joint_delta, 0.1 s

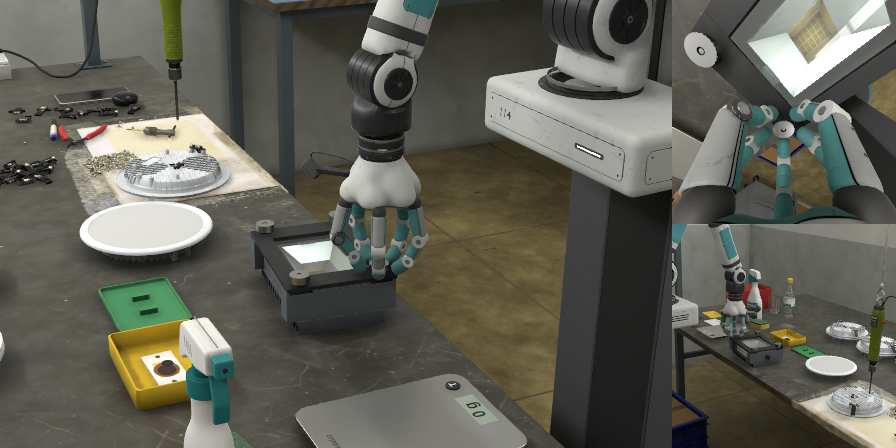R joints -3 21 137 0 22 -164, 408 19 89, 0 0 -100, -97 23 0, 34, tips 0 -25 146, 24 -8 146, 14 20 146, -15 20 146, -23 -7 146. Torso joints 677. Camera 1080 1187 716, -42 -82 -39, -89 46 0

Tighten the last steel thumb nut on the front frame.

R499499500499501502501t500500500i500500500m500499500r500500500l501501500
